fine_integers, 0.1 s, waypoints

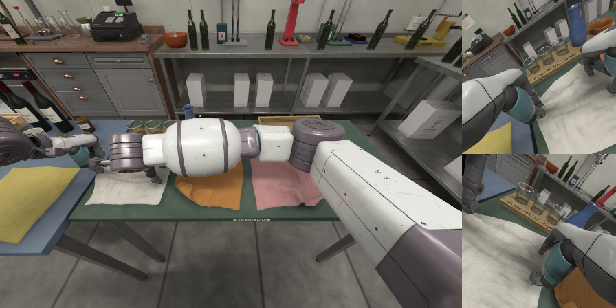R 616 264 840, 0 4 -100, 100 0 0, 31, tips 21 23 153, 21 94 154, 9 55 92. L 601 452 892, 0 -4 -100, -100 1 0, 0, tips 23 -47 154, 26 -65 155, 9 -56 79. Base. Head 0 46. Camera 233 0 1333, 70 0 -72, 0 -100 0
61584,26353,83987,-21977,-22007,-478,3122,2134,2275,15287,2150,9395,15405,896,5479,9232,60144,45214,89220,21967,-22121,471,0,2260,-4662,15352,2587,-6510,15529,878,-5625,7883,0,0,0,8,8008

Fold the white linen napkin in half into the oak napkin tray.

61578,26348,83622,-21887,-22127,-510,2480,2235,2867,15287,2251,8789,15404,896,5379,9132,60176,45285,89295,21884,-22125,569,0,2314,-6025,14940,2790,-5010,15012,880,-5635,7886,-81,39,6,-112,7974
